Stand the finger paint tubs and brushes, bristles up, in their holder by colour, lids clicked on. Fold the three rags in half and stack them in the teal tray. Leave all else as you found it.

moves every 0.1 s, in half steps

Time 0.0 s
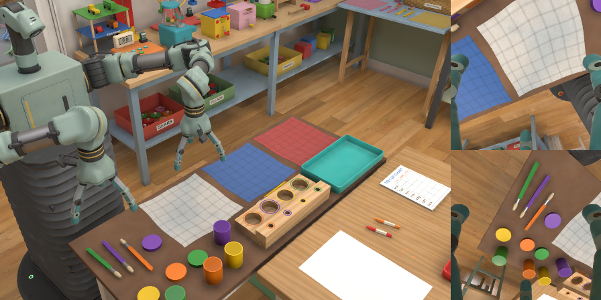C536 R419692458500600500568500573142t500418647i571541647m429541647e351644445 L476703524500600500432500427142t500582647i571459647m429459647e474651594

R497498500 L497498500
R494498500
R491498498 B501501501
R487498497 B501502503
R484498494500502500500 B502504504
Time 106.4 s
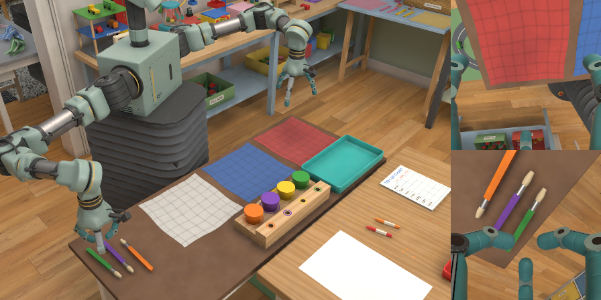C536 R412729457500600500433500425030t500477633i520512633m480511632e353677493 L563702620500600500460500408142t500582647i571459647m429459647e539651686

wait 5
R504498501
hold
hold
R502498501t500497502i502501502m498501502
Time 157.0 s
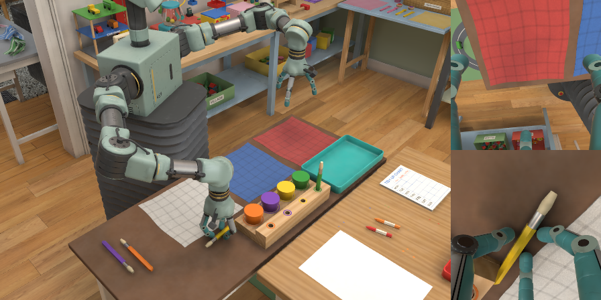C536 R493750487500600500426500567033t500476646i521512646m479512646e429667475 L563702620500600500460500408142t500582647i571459647m429459647e539651686

hold
hold
Rt500505500i496498500m503498500
hold
hold
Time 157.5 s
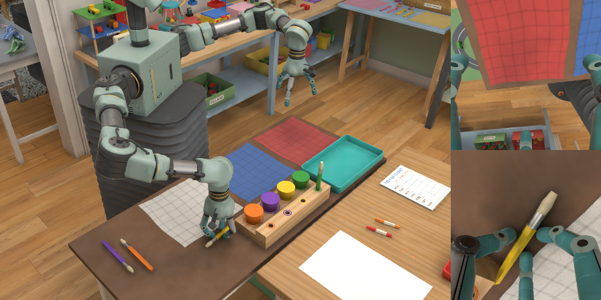C536 R493750487500600500426500568028t500479647i520512647m481511646e429667475 L563702620500600500460500408142t500582647i571459647m429459647e539651686

Rt500505500i496498500m504498500
Rt500505500i496498500m503498500
Rt500505500i495498500m503498500
Rt500499500i495497500m504497500
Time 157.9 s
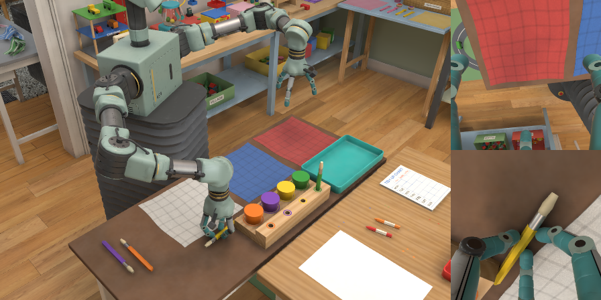C536 R493750487500600500426500568023t500483647i519511647m484510647e429667475 L563702620500600500460500408142t500582647i571459647m429459647e539651686

Ri494497500
Ri494496499m505496499
Ri493496499m500499500
Ri492496499
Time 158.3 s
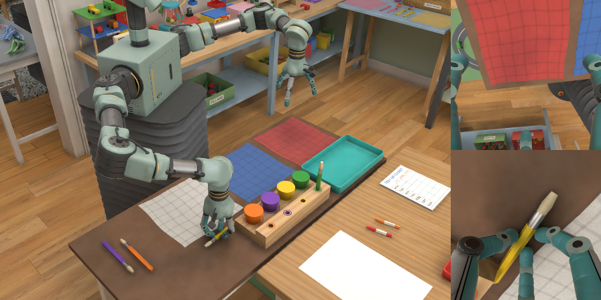C536 R492749487499600500426500568021t500481647i518510648m487508647e429667475 L563702620500600500460500408142t500582647i571459647m429459647e539651686

hold
Ri492496498
Ri491495498
hold
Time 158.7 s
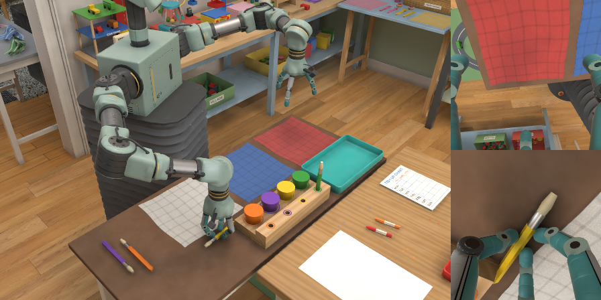C536 R492749487499600499426500568020t500481647i516509649m486509647e429667475 L563702620500600500460500408142t500582647i571459647m429459647e539651686

Ri491495498
Ri491495498
hold
Ri490495498
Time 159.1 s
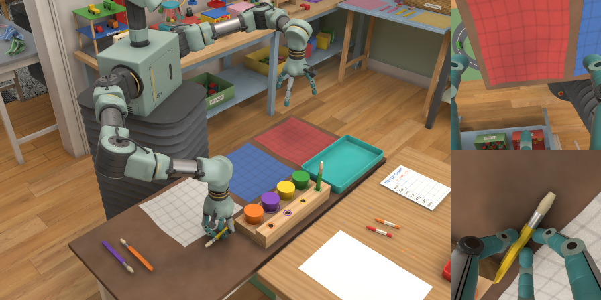C536 R492749486499600499426500568020t500481647i515509649m486509647e429667475 L563702620500600500460500408142t500582647i571459647m429459647e539651686

Ri490494497
hold
Rt500507497i486492492m509495496
Rt500514494i479488487m516490491
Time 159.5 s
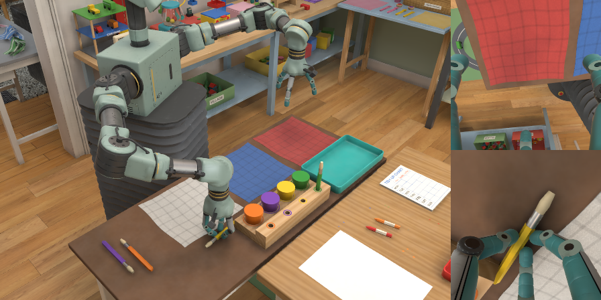C536 R492749486499600499426500568016t500481647i512507649m487508647e429667475 L563702620500600500460500408142t500582647i571459647m429459647e539651686

Rt500519490i476485483m521487486
Rt500519490i486486488m515488489
Ri487486489m513488490
Rt500517492i488485490
Rm512487491
hold
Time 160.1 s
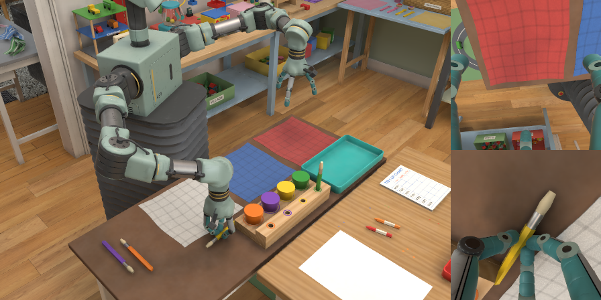C536 R493750487500600500426500568007t500482646i505506645m493506644e429667475 L563702620500600500460500408142t500582647i571459647m429459647e539651686

Rt500518491i489484490m511487491
R503500503
R503496503
R503490503t500519490i490484490m510486490
R502484501
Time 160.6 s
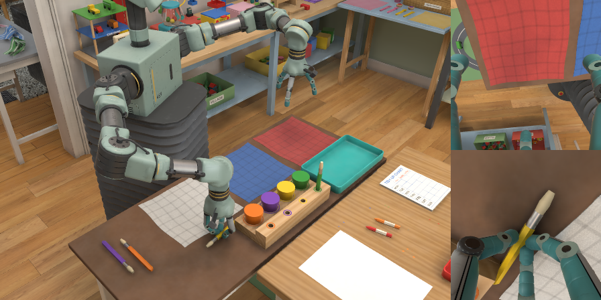C536 R493749487500600500426500567007t500482647i505505645m493505644e429667475 L563702620500600500460500408142t500582647i571459647m429459647e539651686

R502482501t500518491i482487486m515490489
R502482501
R503484500
R503484500
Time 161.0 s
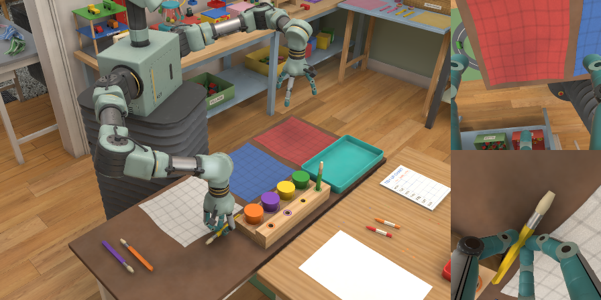C536 R493746487500600500426500567006t500481647i504505645m493505644e429665475 L563702620500600500460500408142t500582647i571459647m429459647e539651686

R503488500
R502492501
hold
hold
hold
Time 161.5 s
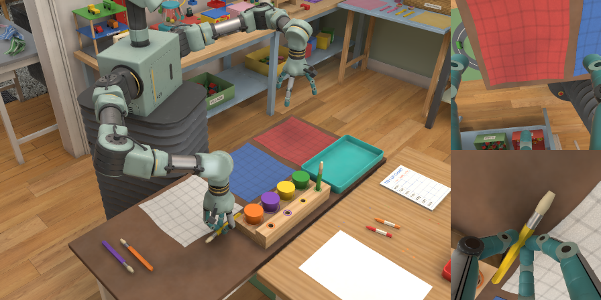C536 R493745487500600500426500567006t500481647i504505645m493505644e428665475 L563702620500600500460500408142t500582647i571459647m429459647e539651686

R503480500
R503456500
R504428501
R503412503498498499500
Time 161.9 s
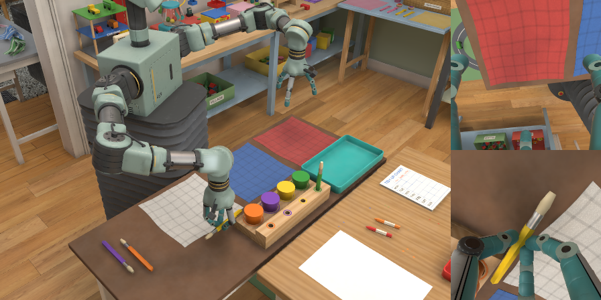C536 R493739486500600500426500567006t500481647i504505645m493505644e427662475 L563702620500600500460500408142t500582647i571459647m429459647e539651686

R507414504495494496500
R512426505492488493500
R517450504486482488500
R522468506485476484500
